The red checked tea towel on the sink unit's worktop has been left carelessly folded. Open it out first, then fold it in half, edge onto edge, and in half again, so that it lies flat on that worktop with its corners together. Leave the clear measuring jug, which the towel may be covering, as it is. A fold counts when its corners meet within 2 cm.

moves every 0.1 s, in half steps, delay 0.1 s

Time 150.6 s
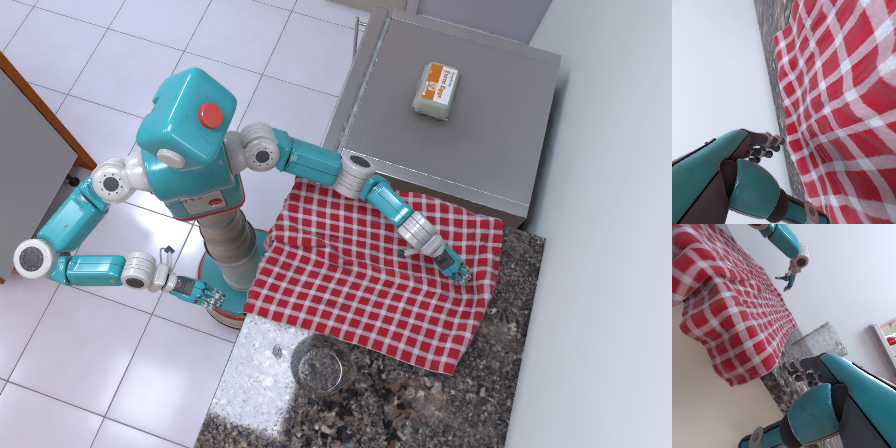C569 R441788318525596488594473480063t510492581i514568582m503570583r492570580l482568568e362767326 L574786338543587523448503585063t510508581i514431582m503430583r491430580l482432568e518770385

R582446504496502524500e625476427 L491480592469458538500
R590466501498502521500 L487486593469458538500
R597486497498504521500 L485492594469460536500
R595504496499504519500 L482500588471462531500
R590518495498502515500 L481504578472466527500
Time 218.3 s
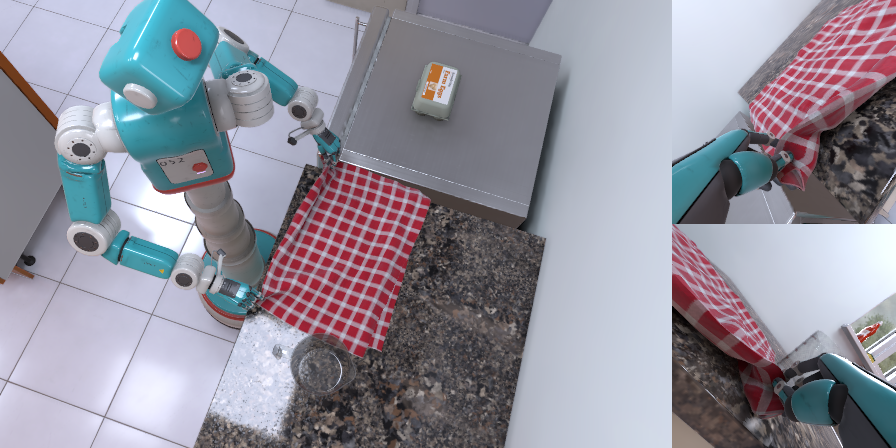C569 R463796316551584482578446469000t515538576i513543583m504521578r491528580l482530572e384758343 L501795403489597479411500546000t515457577i516449583m504478579r492465580l482464572e447736437

Lt502477479
hold
hold
hold
L499500502
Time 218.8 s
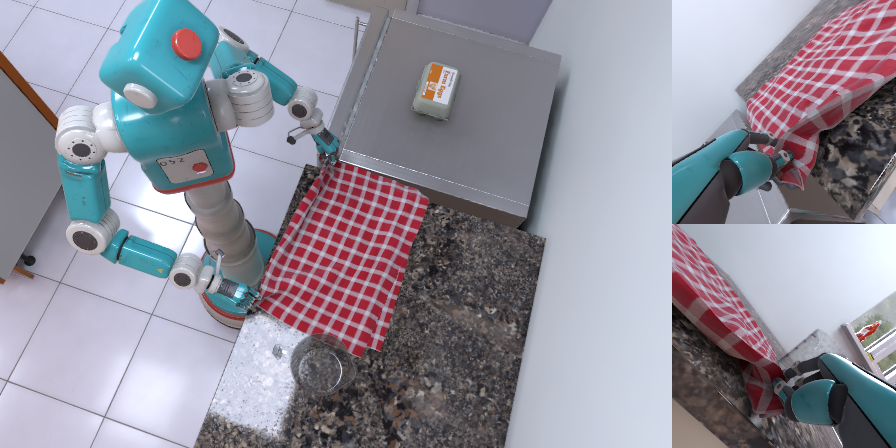C569 R463796316551584482578446469000t515538576i513543583m504521578r491528580l482530572e384758343 L501795403488597479411499546000t515456577i516449583m504478579r492465580l482464572e447736437

R501498502
hold
hold
hold
hold
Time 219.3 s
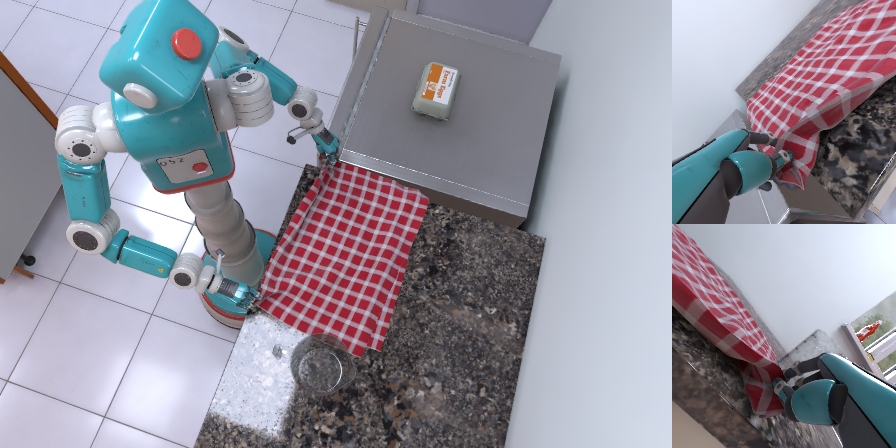C569 R464796316551584482578446469000t515538576i513543583m504521578r491528580l482530572e384758343 L501795403488597479411499546000t515456577i516449583m504478579r492465580l482464572e447736437

Rt500516488i500479491m500501500r500502501l499502500 Lt501482484i498519495m500501499r500499501l500499500
Rt497499500i500491497m498514505r499511502l496510502 Lt498498497i498510498m499488503r499491501l499492501
Rt495477506i501506500m498526506r499522501l497521501 Lt496520504i498500500m498474505r500486501l499485501
Rt495469506i501511500m498531505r500522500l499522500 Lt496534505i498497500m499469504r500484500l500483500
Rt495467504i501513499m500523500r501518499l502515499 Lt495537504i498496500m500471502
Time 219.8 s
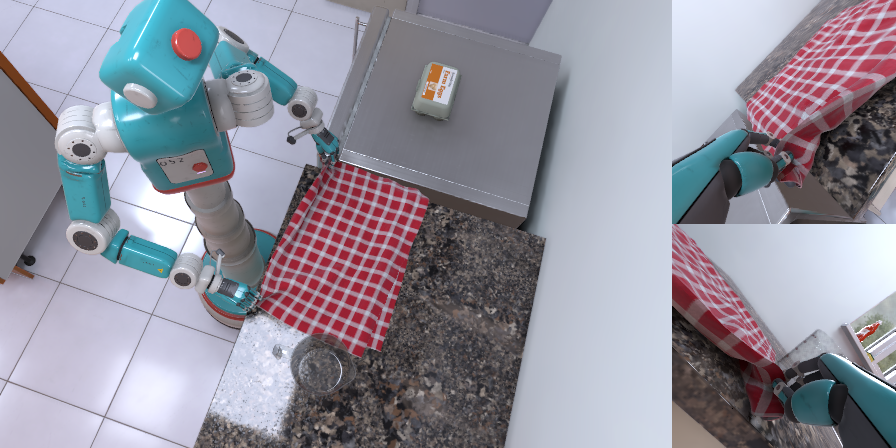C569 R464796316551584482578446469001t513530579i513544583m502538583r490542582l479543574e384758343 L501795403488597479411499546000t514462578i515450583m502465582r491455581l481454573e447736437

Rt498482501i500508500m501512499r501508498 Lt496530500m501482499r500492499l501493499
R500500500t499494500r501504499l502504499 Lt498512499i500498500m500495499
Lt500502500m500500501
Rt500502500l501502499 Lm500503501
hold
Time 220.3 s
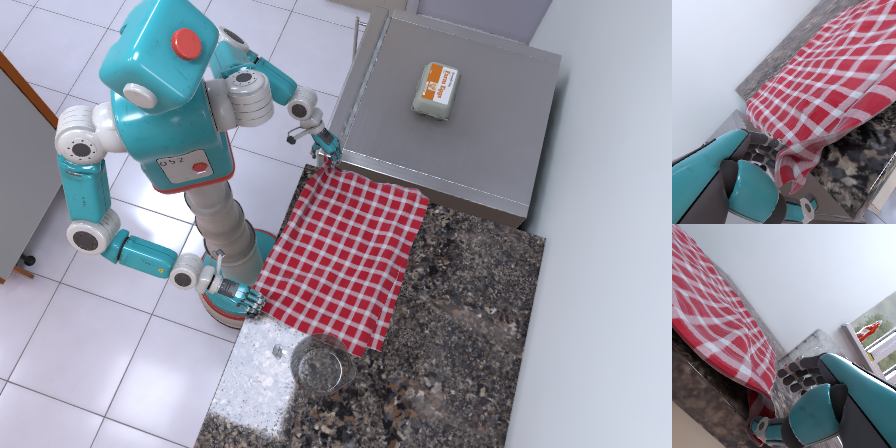C569 R464796316551584482578446469039t509506582i514555583m503555583r492555580l482556573e385758343 L501795403488597479411499546040t510494582i514445583m503444583r492445580l482444572e447736437

hold
hold
hold
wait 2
R489492505499500498500 L500490506e493500496
R479484508 L499480513502500501500e486500494
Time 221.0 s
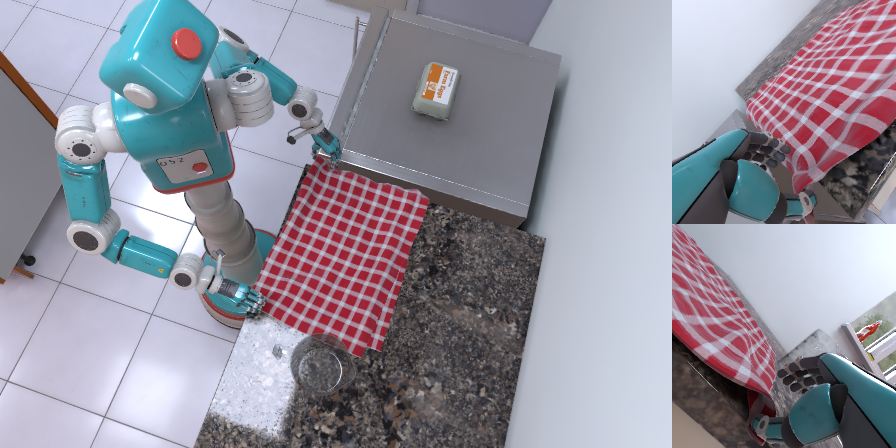C569 R463796316551584482578446469038t510507582i514555583m503555583r492555580l482556572e384758343 L501795403488597479411499546038t510493582i514445583m503445583r492445580l482444572e447736436

R471476508499498498500 L499468517e482496495
R467472509 L503460518502500499500e482494495
R471468508501498502500 L512456511503500495500e489494497
R477468509500500508500 L518458503501502489500e496496499
R483468507501500510500 L522460498500506485500e501498502
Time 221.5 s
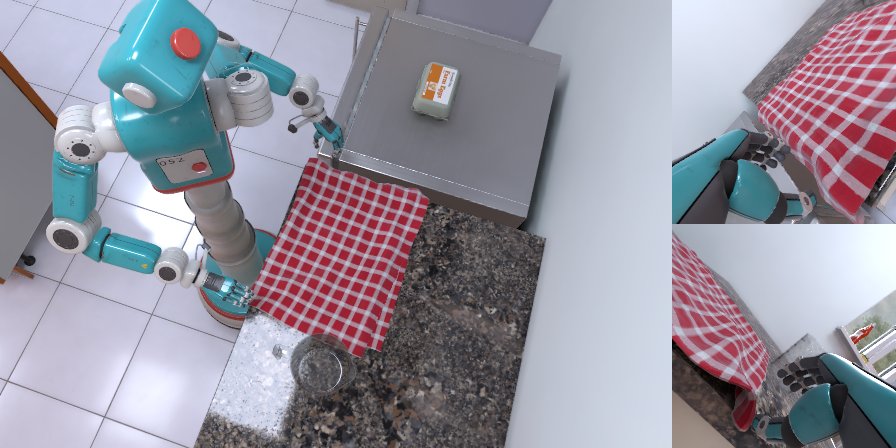C569 R457789318551584483579446470038t510507582i514555583m503555583r492555580l482556572e376755342 L503786406490598481411500546038t510493582i514445583m503445583r492445580l482444572e444735435

R487468506501498510500 L524462495500506485500e505498503
R489472505501498510500 L521468494501506487500e505498505
R491480505 L515474496499504490500e505500503
R495490504501500504500 L508484500
L502494501
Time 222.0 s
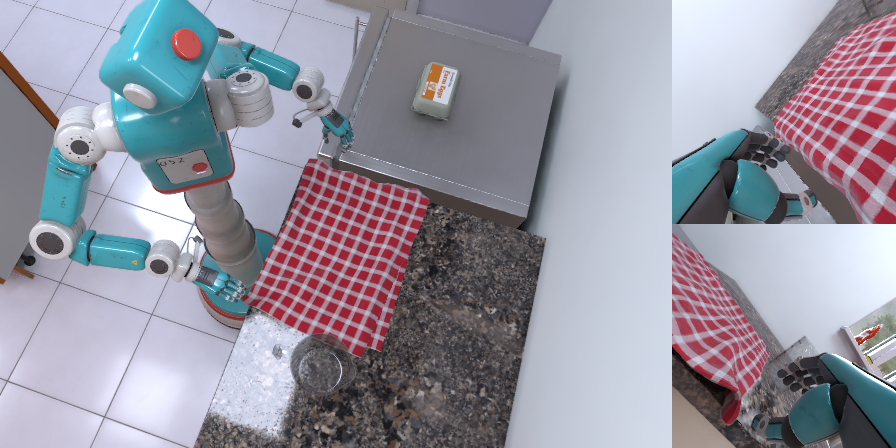C569 R453783319544588484583453470038t510507582i514555583m503555583r492555580l482556572e372749337 L508778405500598481414510550038t510493582i514445583m503445583r492445580l482444572e444734436

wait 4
L501500502
L501502502
hold
L501500502
hold
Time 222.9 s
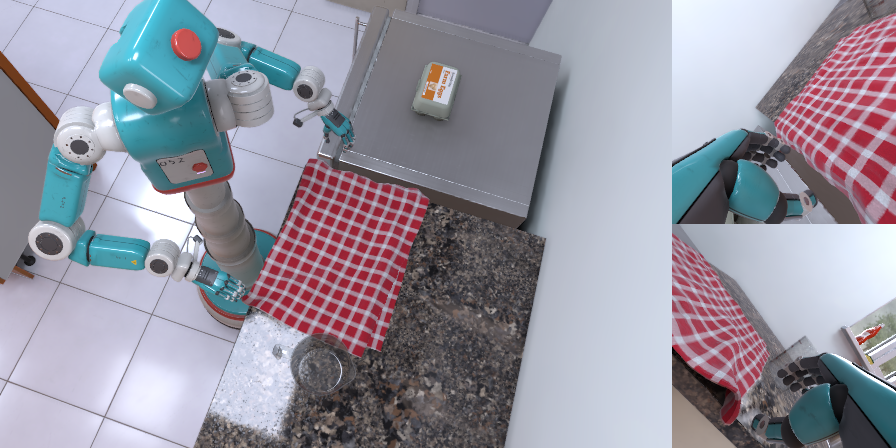C569 R453783319544588484583453470038t510507582i514555583m503555583r492555580l482556572e372749337 L509778405500598481414510550038t510493582i514445583m503445583r492445580l482444572e445734436

hold
R501492502499496502500 L509494493502500499500
R502486499498492507500 L519488480504500499500e528502511
R505478496496484514500 L535480463506500500500e554506516
R507472496493478521500 L550474448508502500500e576522510
R509466495493472525500 L564468434512502499500e598544495
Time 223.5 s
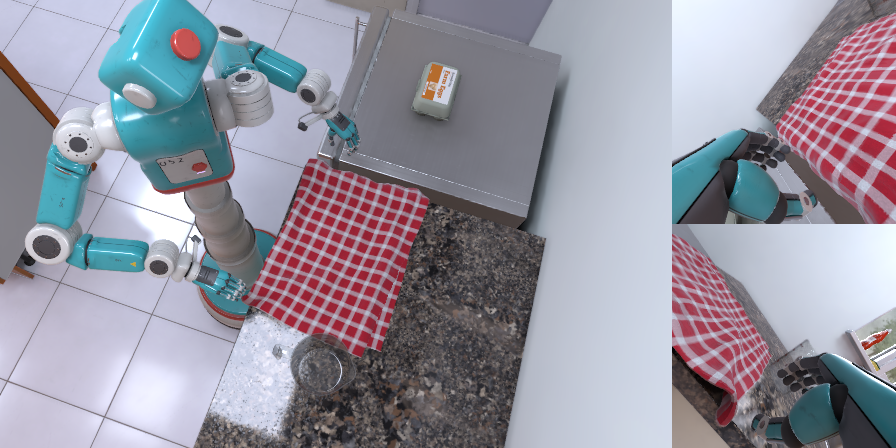C569 R454780319539591485588458478038t510507582i514555583m503555583r492555580l482556572e373742329 L514775399500599485414508550038t510493582i514445583m503445583r492445580l482444572e455737439

R509460495491468527500 L569464422514500498500e619552479
R507458494491468526500 L562462412512498499500e626556454
R505460496490468524500 L551466402512498499500e624544440
R503462497489468520500 L532472395510500497500
R501466498490470515500e530426481 L514478390509500495500
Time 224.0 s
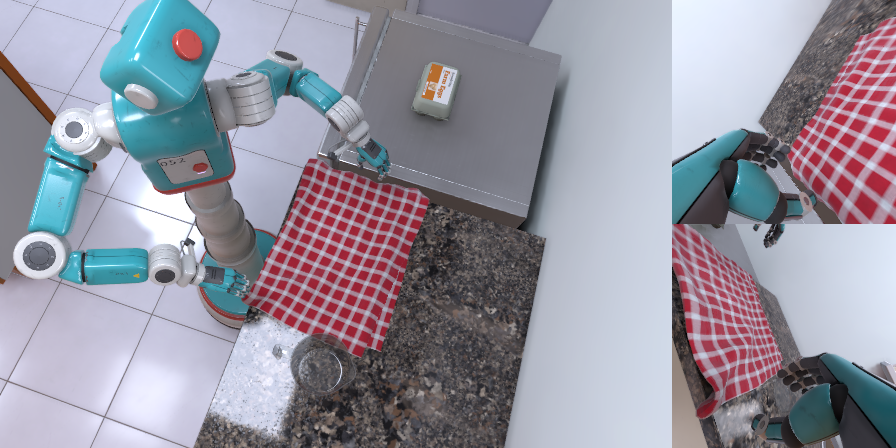C569 R456770317522597486598479507038t510507582i514555583m503555583r492555580l482556572e382720317 L530766377501600496414503551038t510493582i514445583m503445583r492445580l482444572e486748427

R501470496490472509500 L499484386507500496500
R499472498491472507500 L490488384505500496500e592486414
R499472498491474507500 L488490385503502497500e582474408
R499474498490474507500 L487492387503500497500e564476396
R499474498489474505500 L489492387505500496500e542486384
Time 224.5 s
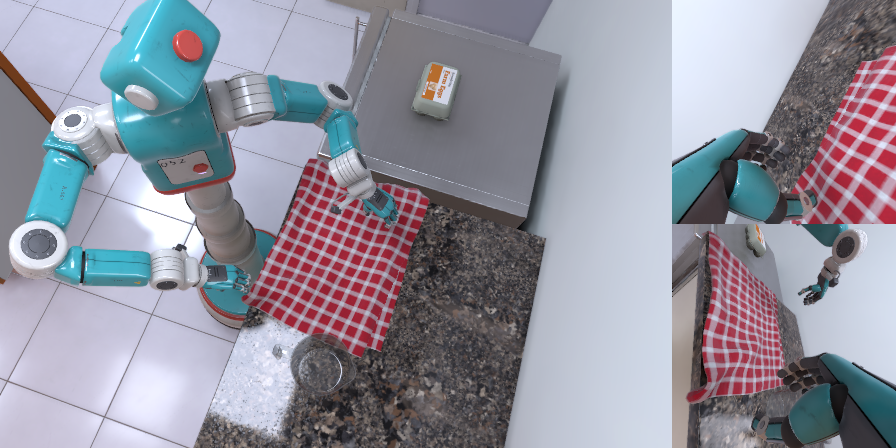C569 R457763315517597482594489533038t510507582i514555583m503555583r492555580l482556572e387705316 L530763347504600502414503551038t510493582i514445583m503445583r492445580l482444572e508745404

R500474500491474505500 L489492387505500496500e516496375
R500474500491474507500 L486490385505500496500
R500476500491472507500 L484488386503502497500
R498478501491476505500 L487488396503502497500
R499480502493480504500 L489490412503502495500
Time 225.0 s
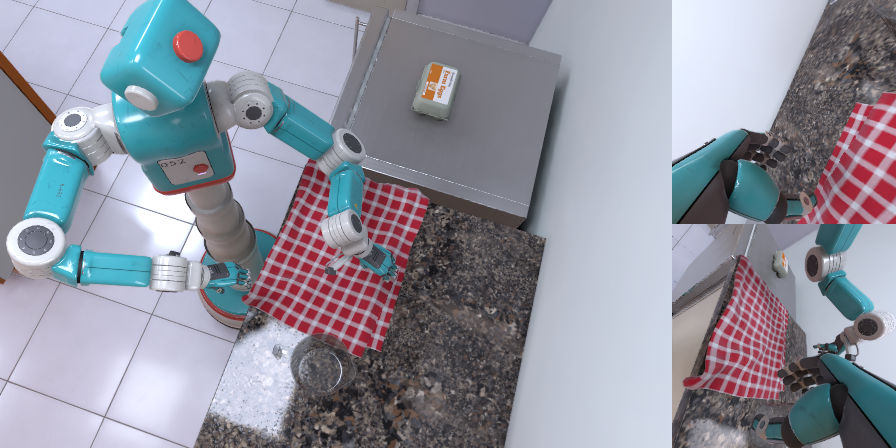C569 R457757314516596478585497552038t510507582i514555583m503555583r492555580l482556572e387706316 L528762320507600507414502550038t510493582i514445583m503445583r492445580l482444572e508744378

R499484502495486504500 L490492436
R499490502497490503500 L492494459
L495496481
L496498495500500500500
L497498503
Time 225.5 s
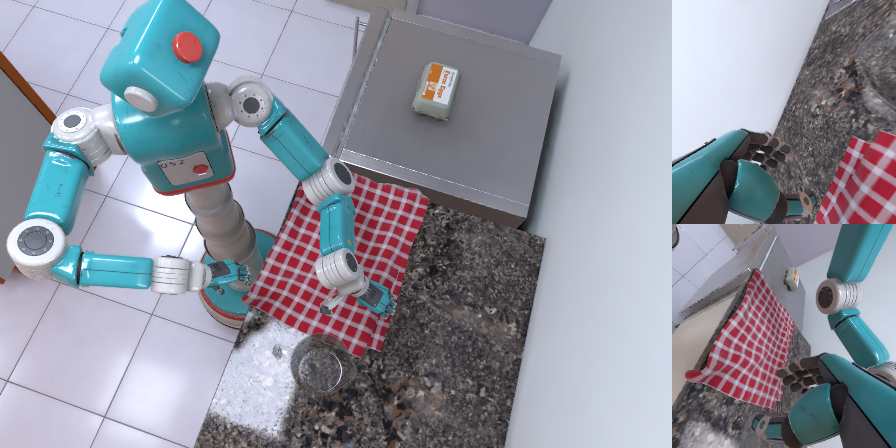C569 R457754314516596476578502562038t510507582i514555583m503555583r492555580l482556572e388705316 L527760304509599508414503551038t510493582i514445583m503445583r492445580l482444572e503740363

hold
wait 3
L495498504
R495498504
hold
hold
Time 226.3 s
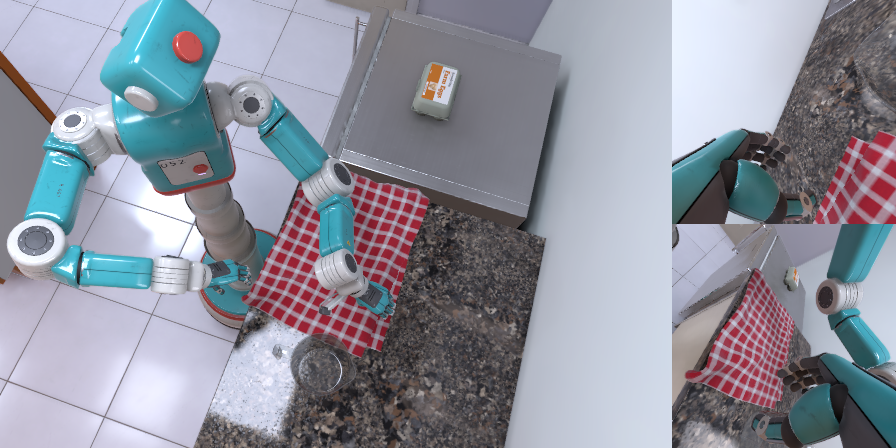C569 R457754314516596476578502562038t510507582i514555583m503555583r492555580l482556572e388705316 L526760304509599508414503551038t510493582i514445583m503445583r492445580l482444572e503741363

hold
R499504504 L497500503
R499514504e497542497 L497512503e493516491
R497528503e493576498 L499528502e489536491
R496542501e493594498 L497542503e487550489
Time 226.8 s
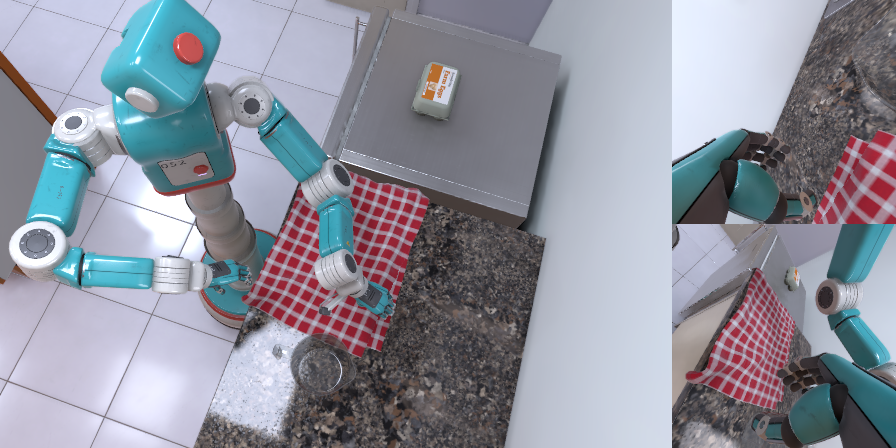C569 R457757314516596476578502562038t510507582i514555583m503555583r492555580l482556572e387713316 L527764304509599508414503551038t510493582i514445583m503445583r492445580l482444572e502744362

R496552501e498594501 L497550503e487554491
R497552503e500586500 L497550503e490552493
R497546503e500572500 L497544503e491548492
R499540502e502564499 L497540503e493546491
R499542502e502566501 L497542503e493548491
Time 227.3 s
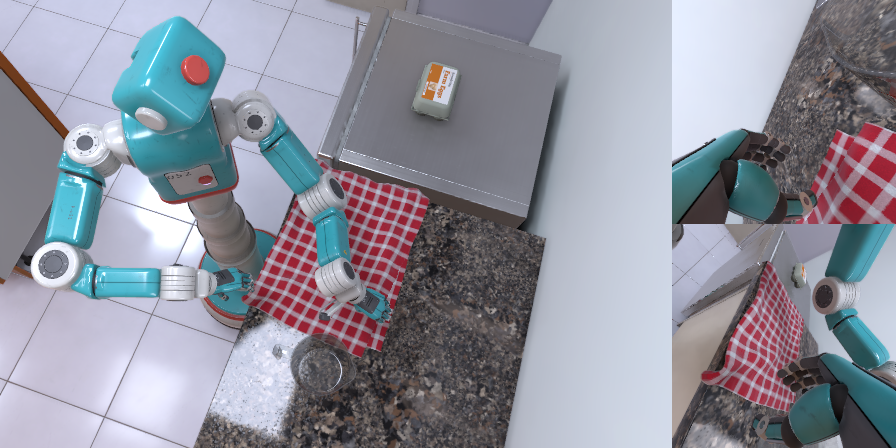C569 R457770314516596476578502562038t510507582i514555583m503555583r492555580l482556572e386734316 L526776304509599508414503551038t510493582i514445583m503445583r492445580l482444572e500758362

R497544505e502568501 L499544502e491548492
R497540505e502564501 L499540502e493546491
R499538502e504562501 L497538503e493546491
R499540502e504566501 L497540503e491548490
R497536503e504564501 L499536502e490546488
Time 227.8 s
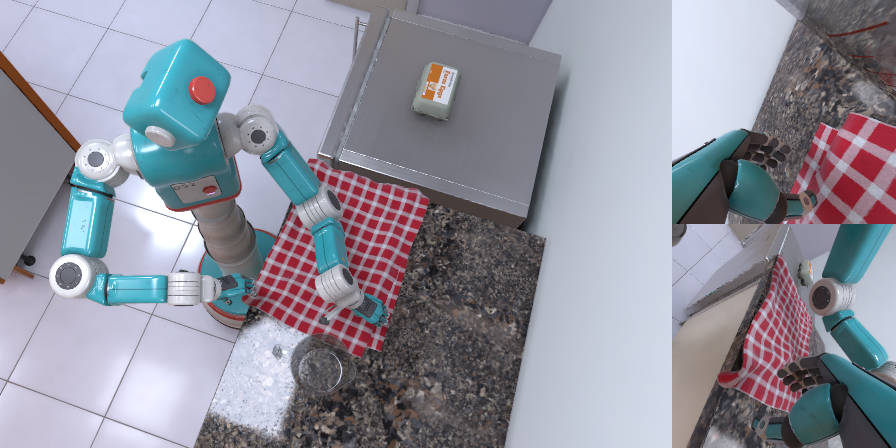C569 R457781314516596476578502562038t510507582i514555583m503555583r492555580l482556572e387751316 L526788304509599508414503551038t510493582i514445583m503445583r492445580l482444572e498771361

R496524501e506556500 L499522502e492538488
Re507534502 Le493520490
hold
hold
hold
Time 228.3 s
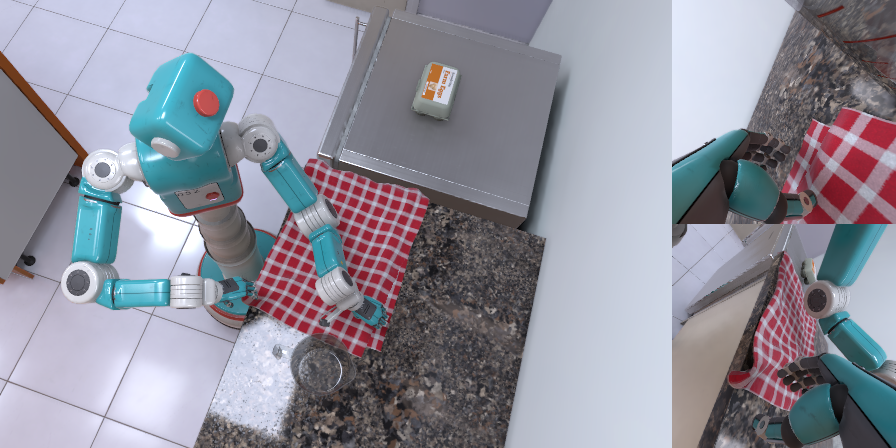C569 R457784314516596476578502562038t510507582i514555583m503555583r492555580l482556572e387758316 L527790304509599508414503551038t510493582i514445583m503445583r492445580l482444572e497777360

R499500502
hold
L499500502503500503500
L501502502507500509500
L504506499513498515500
L510510497519498524500
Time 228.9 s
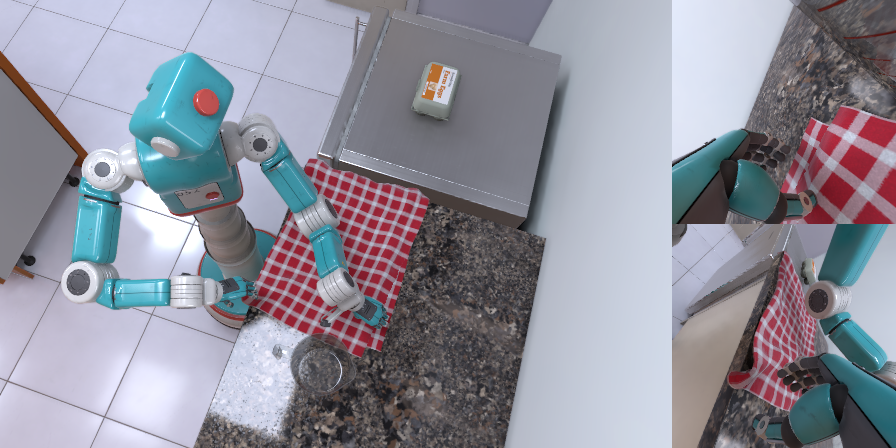C569 R457784314516596476578502562038t510507582i514555583m503555583r492555580l482556572e387758316 L527791304505599512414498551038t510493582i514445583m503445583r492445580l482444572e497775358

L512512497523498529500
L513514496525498530500
L510516497522498527500
L504520501516498520500
L495520505510498514500
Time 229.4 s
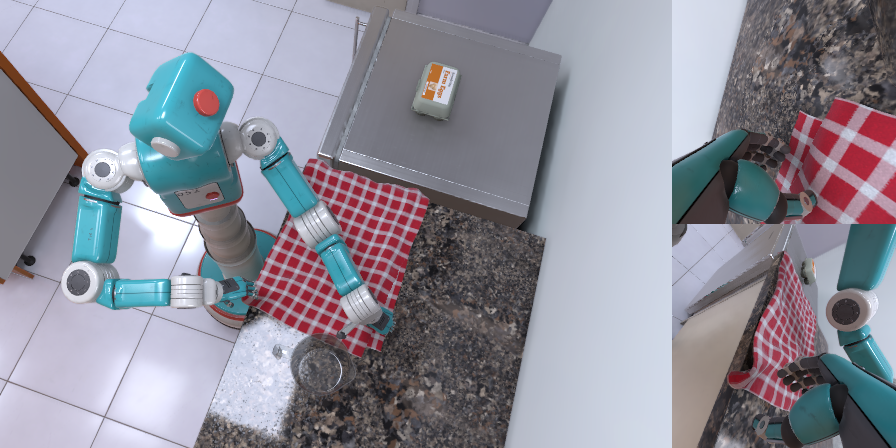C569 R457784314516596476578502562038t510507582i514555583m503555583r492555580l482556572e387758316 L530795303481593531417467546038t510493582i514445583m503445583r492445580l482444572e498761348

L488518510506500507500
L481512514505500503500
L475506515505498503500
L471502516507498504500
L469502515508498506500
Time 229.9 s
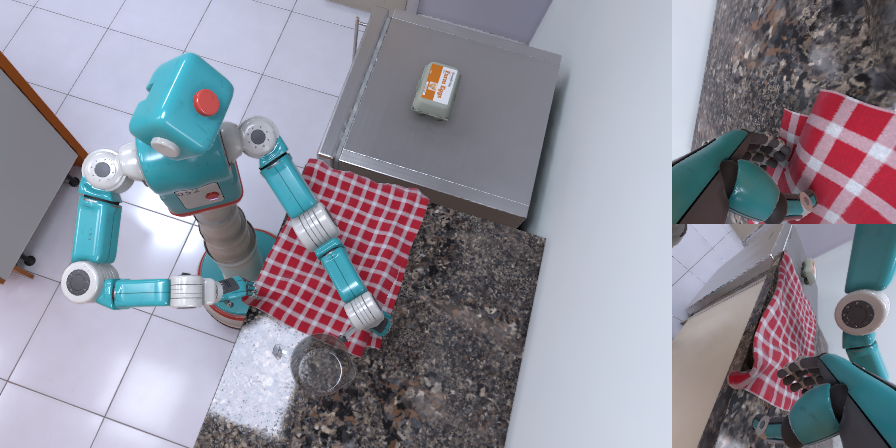C569 R457784314516596476578502562038t510507582i514555583m503555583r492555580l482556572e387758316 L527798304475590536419460543037t510493582i513446582m503445583r492445580l482444572e497763348

L471502515508498506500
L473502514507500504500
L480502512507500502500
L488502510i501497501
hold
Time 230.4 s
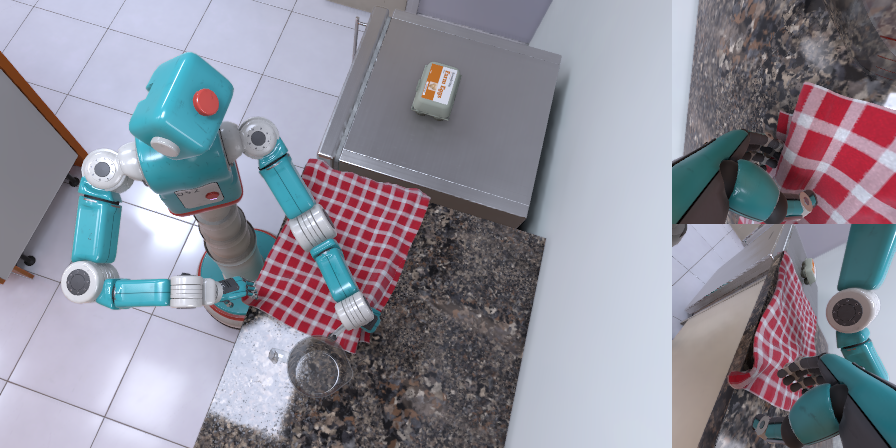C569 R457784314516596476578502562038t510507582i514555583m503555583r492555580l482556572e387758316 L521798306472587541420455540037t510493582i513448582m503445583r492445580l482444572e496765348

L496500507501500502500i502496501
Li502495501
L495502505i502494500
L497502505500500500500
L507502502498500499500i501494500
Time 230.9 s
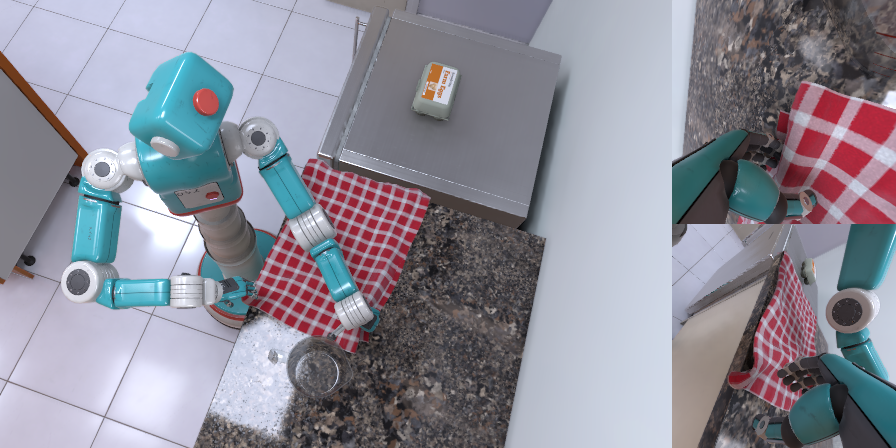C569 R457784314516596476578502562038t510507582i514555583m503555583r492555580l482556572e387758316 L521798306472587541420455540036t510493582i514448583m503445583r492445580l482444572e496765349

L516502499495500497500i501493500
L522502498493502496500i501492500
L524502497493502496500
L526500497492500494500i501491500
L527498499490500495500
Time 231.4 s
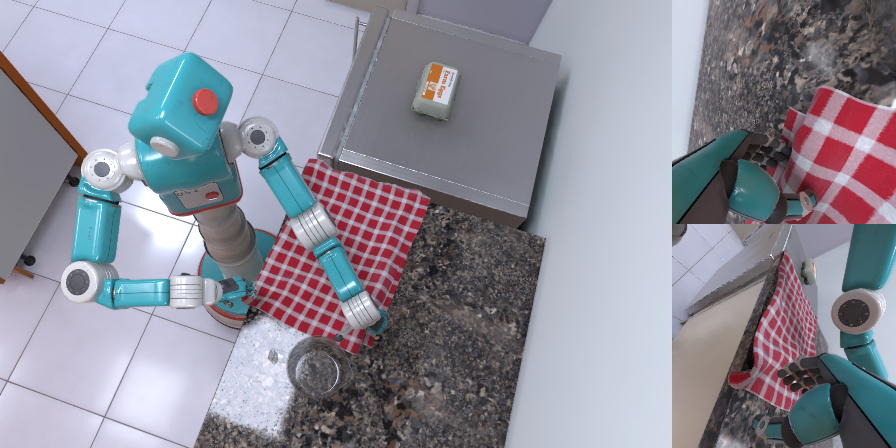C569 R457784314516596476578502562038t510507582i514555583m503555583r492555580l482556572e387758316 L527798304475590536419460543037t510493582i514447583m503445583r492445580l482444572e497762348

L521488507486496494500i500491500
L513478517479490491500
L509470524473488491500i499500500
L506472529468490490500i499505500
L501482533466492489500i499506500
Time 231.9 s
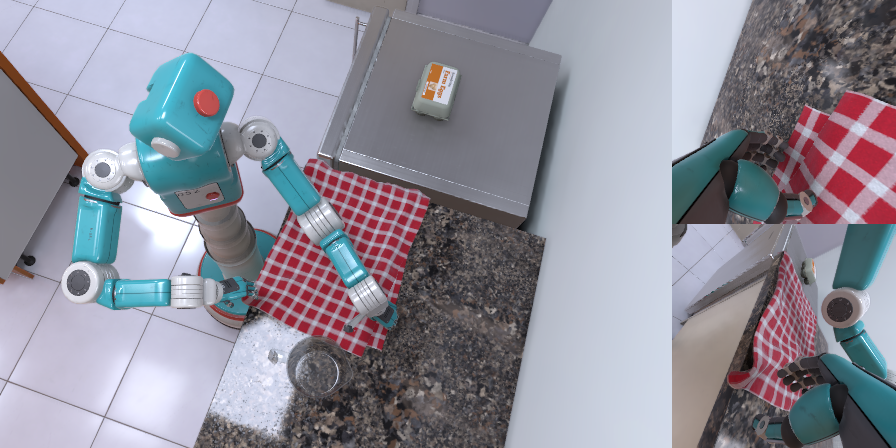C569 R457784314516596476578502562038t510507582i514555583m503555583r492555580l482556572e387758316 L532794307480597516414475544040t510493582i514441583m503445583r492445580l482444572e500770356

L497492532468494490500i500505500
L495496526475496493500
L497496518482496495500
L496498509
L497498505498500499500
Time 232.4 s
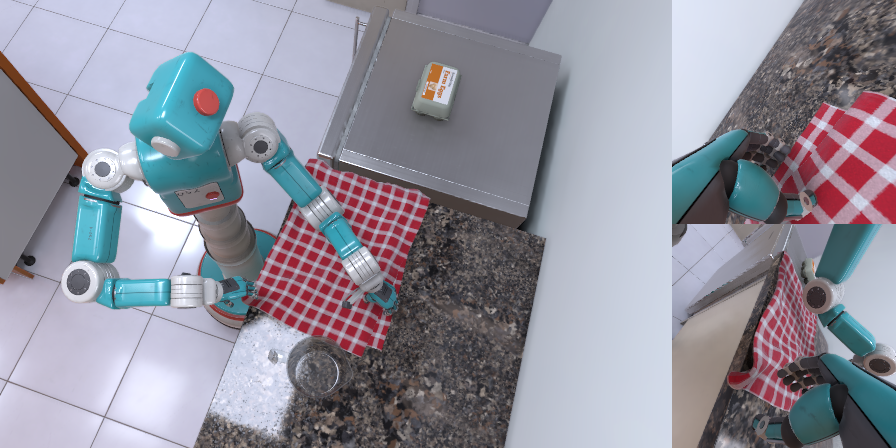C569 R457784314516596476578502562038t510507582i514555583m503555583r492555580l482556572e387758316 L532793312485599496411489544038t510493582i514445583m503445583r492445580l482444572e500779366

hold
hold
L496500499
L493504490
L488508479
L484512467499500502500
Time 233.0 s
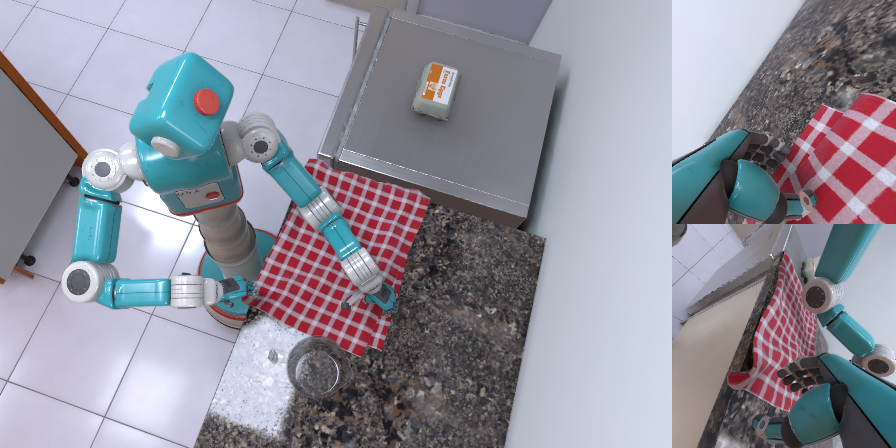C569 R457784314516596476578502562038t510507582i514555583m503555583r492555580l482556572e387758316 L531794310486599496411489544038t510493582i514446583m503445583r492445580l482444572e499779364

L481514464
L483516469499500502500
L486518479
L491520490
L493518498
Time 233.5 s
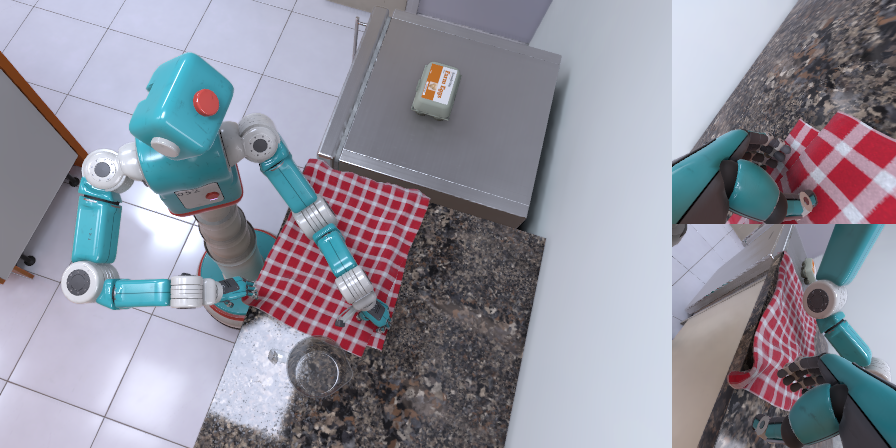C569 R457784314516596476578502562038t510507582i514555583m503555583r492555580l482556572e387758316 L528799302484599495411488544038t510493582i514446583m503445583r492445580l482444572e496778360

L495512504
hold
hold
hold
L497498503501500504500
L497496503504500507500
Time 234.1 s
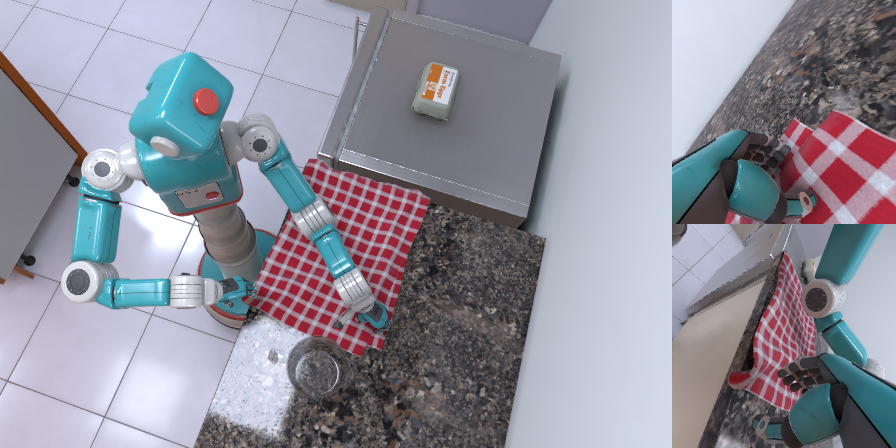C569 R457784314516596476578502562038t510507582i514555583m503555583r492555580l482556572e387758316 L527800302484599495411488544037t510493582i514446583m503446582r492445580l482444572e496778360

L497494503510500514500m500499501
L495494504514500521500
L493494504514500521500
L491496505511502516500
L484496509m499500500
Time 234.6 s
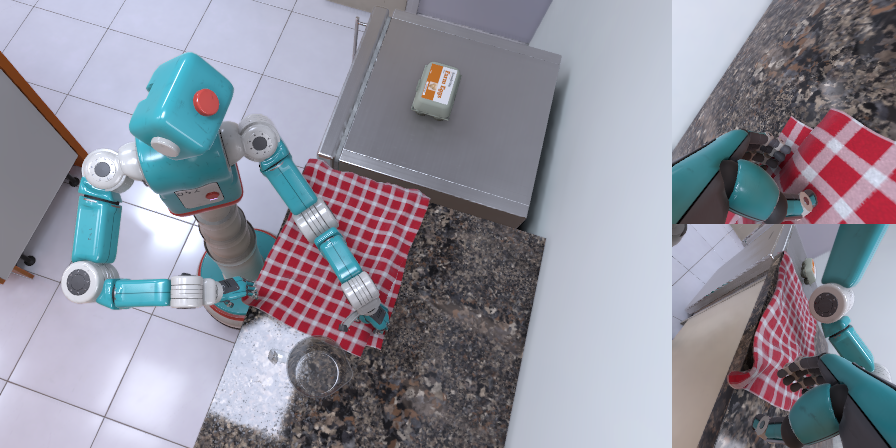C569 R457784314516596476578502562038t510507582i514555583m503555583r492555580l482556572e387758316 L526799302470595504414471542038t510493582i514446583m503445583r492445580l482444572e497773355

L479498512503500503500
L477498515
L479498514
L479498512m501500500
L480498510
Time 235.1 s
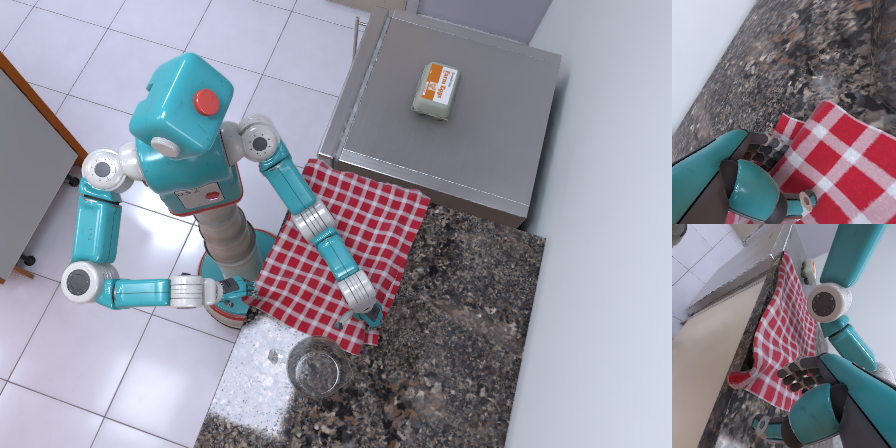C569 R457784314516596476578502562038t510507582i514555583m503555583r492555580l482556572e387758316 L522798305468595506415468542038t510493582i514446583m502445583r492445580l482444572e496776357

L486498508
hold
hold
hold
hold
L497500503498500494500
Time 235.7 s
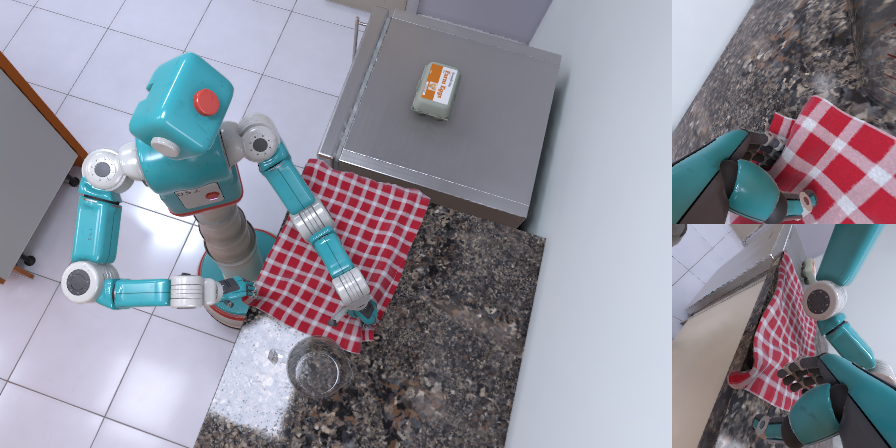C569 R457784314516596476578502562038t510507582i514555583m503555583r492555580l482556572e387758316 L520798306468594506415468542038t510493582i514446583m503445583r492445580l482444572e495777358

L496500501497500488500
L494500502493502481500
L494500502491502477500
L495500504494502479500
L494500502496500485500
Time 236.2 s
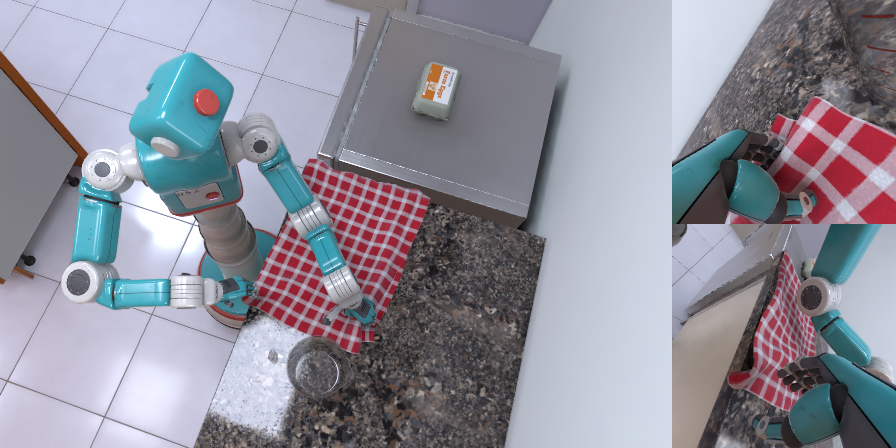C569 R457784314516596476578502562038t510507582i514555583m503555583r492555580l482556572e387758316 L520799306483598502412484544038t510493582i514446583m503445583r492445580l482444572e494781361

L497500503497500490500
hold
hold
hold
L500500500t500495500i500505500m500505500r500505500l500504500
L504500499
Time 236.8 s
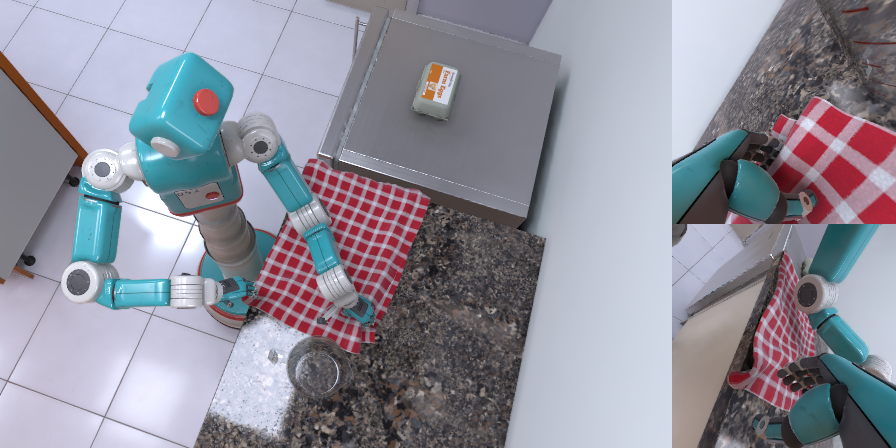C569 R457784314516596476578502562038t510507582i514555583m503555583r492555580l482556572e387758316 L520799306487599501411488544038t510493582i514446583m503446583r492445580l482444572e493782362

L504498499t500495500i500505500m500505500r500505500
L504496501t500496500i500505500m500505500r500505500l500503500
Lt500496500i500505500m500505500r500505500l500503500
Lt500496500i500505500m500505500r500505500l500503500
Lt500496500i500505500m500505500r500505500l500503500
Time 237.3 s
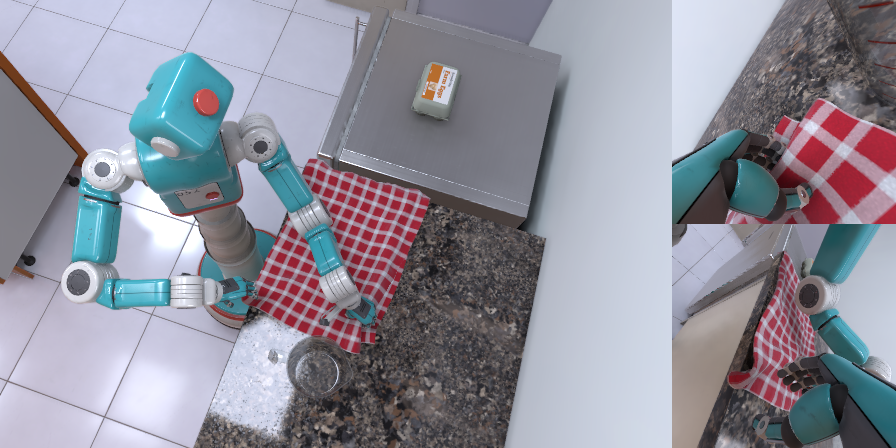C569 R457784314516596476578502562038t510507582i514555583m503555583r492555580l482556572e387758316 L521799305487599501411488544022t510486582i514454583m503454583r492453580l482450572e494781361

Lt500496500i500505500m500505500r500505500l500504500
Lt500496500i500506500m500505500r500505500
Lt500496500i500506500m500505500r500505500l500504500
Lt500496500i500506500m500506500r500505500l500505500
Lt499496500i500506500m500506500r500505500l500506500
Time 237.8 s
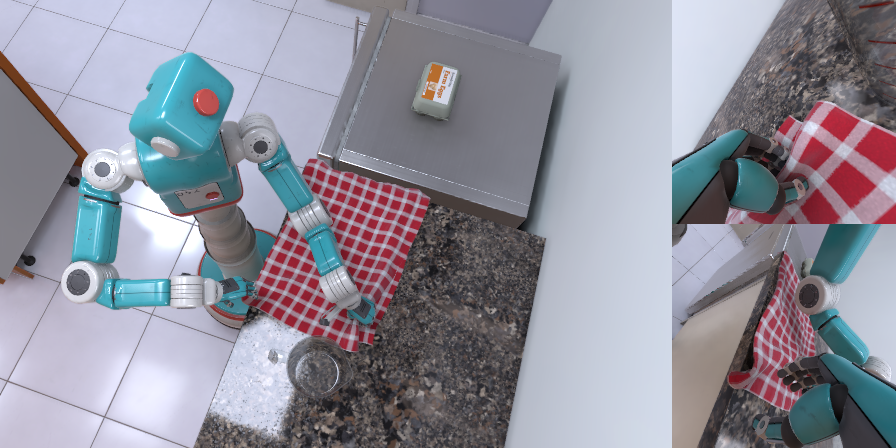C569 R457784314516596476578502562038t510507582i514555583m503555583r492555580l482556572e387758316 L521799305487599501411488544010t510481582i514462583m503461583r492460580l482455572e494781361

Lt499496500i500506499m500506500r500506500l500506500
Lt500495500i500507498m500506499r500506500l500506500
Lt500494500i500507498m500506499r500506500l500506500
Lt500496499i499503499m500503499r500506499l500508500
Lt502480492i498511495m500507496
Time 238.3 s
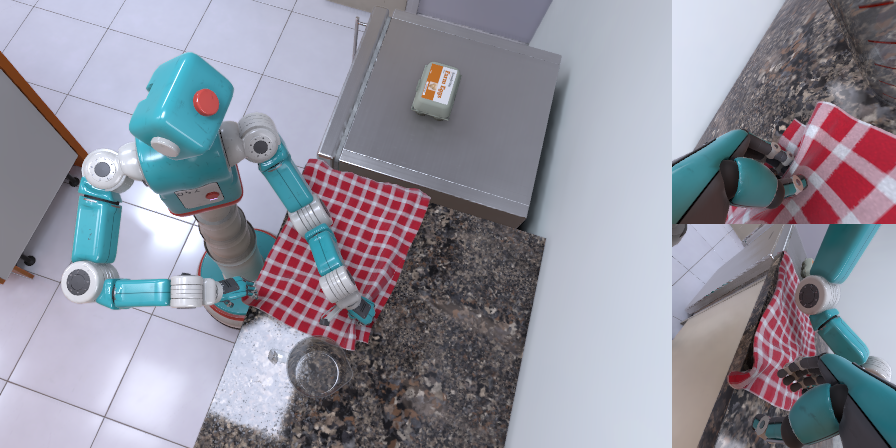C569 R457784314516596476578502562038t510507582i514555583m503555583r492555580l482556572e387758316 L521799305487599501411488544005t510480583i515465583m503466584r491468581l482464573e494781361

Lt504466481i496519490m501512493
Lt506461472i497523485m501514491
hold
hold
hold
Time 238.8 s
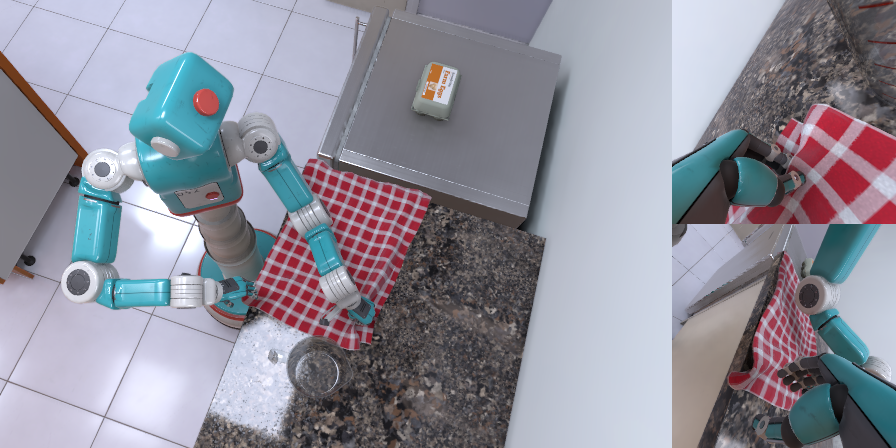C569 R457784314516596476578502562038t510507582i514555583m503555583r492555580l482556572e387758316 L521799305487599501411488544000t511476582i514466583m503468583r491470581l482469573e494781361

L501492502499498496500
L501484502496498493500
L503476503495496489500
L504474505495496489500
L503476503495496489500
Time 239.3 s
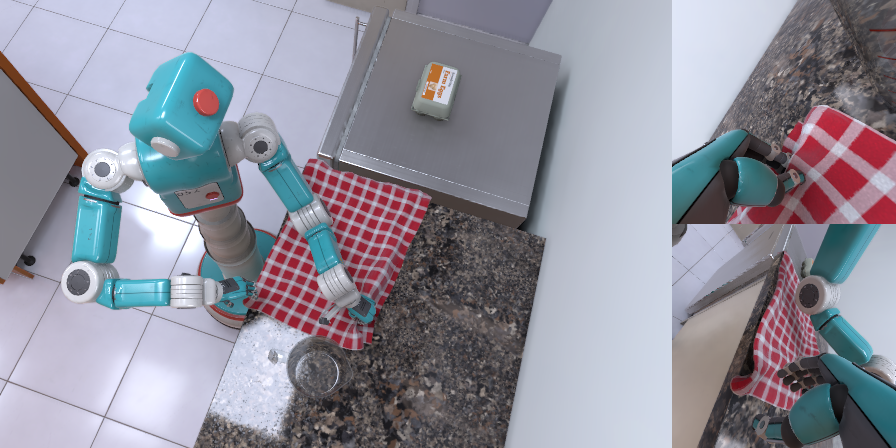C569 R457784314516596476578502562038t510507582i514555583m503555583r492555580l482556572e387758316 L522795305493600497410495543000t511476582i514466583m503468583r491470581l482469573e494781362

L503480503495496491500
L501486504
hold
hold
hold
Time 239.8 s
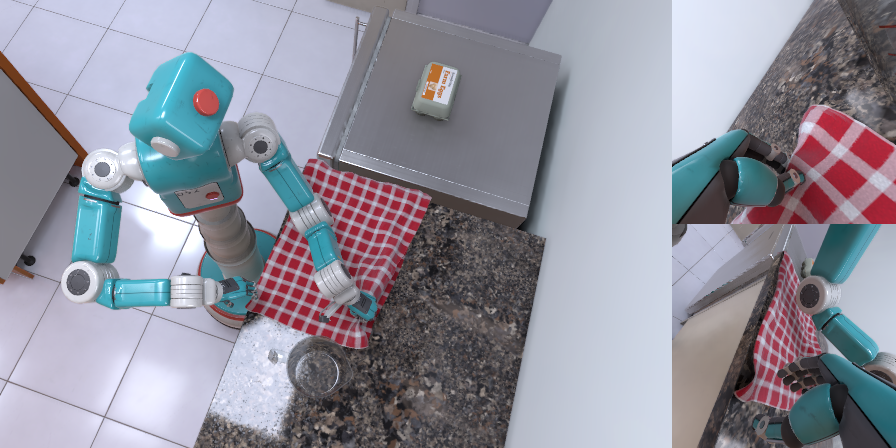C569 R457784314516596476578502562038t510507582i514555583m503555583r492555580l482556572e387758316 L523793305497600495409499541000t511476582i514466583m503468583r491470581l482469573e494781362

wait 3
L503500512499496498500
L510502520499492498500
L514502527499490498500
L514504527500488500500
L515512523500490500500
